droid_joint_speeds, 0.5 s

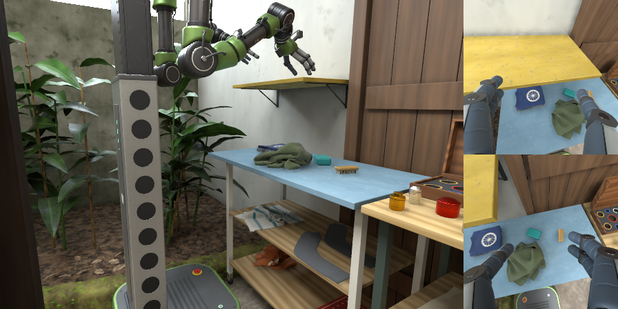R joints 1 -12 137 38 -82 88, 498 -171 1202, 67 -7 -74, -10 -99 -1, 87, tips 0 -52 146, 12 51 147, -12 51 147. L joints 18 -9 145 63 -98 69, 484 188 1298, 83 -18 -54, -21 -98 0, 119, tips 0 68 148, 12 -68 148, -12 -68 148. Torso joints 834. Base. Camera -284 -1055 1073, 46 87 -18, 88 -47 0

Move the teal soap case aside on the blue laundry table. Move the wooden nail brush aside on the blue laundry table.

[0.31, 0.27, -0.14, 0.07, -0.34, 0.20, 0.39, 0.000, 0.015, 0.000, 0.000, -0.013, 0.000, 0.000, -0.013, 0.000, -0.60, 0.11, -0.23, -0.24, -0.06, 0.18, 0.01, 0.000, 0.019, -0.007, 0.000, -0.011, -0.004, 0.000, -0.011, -0.004, 0.000, 0.000, 0.000, 0.000]
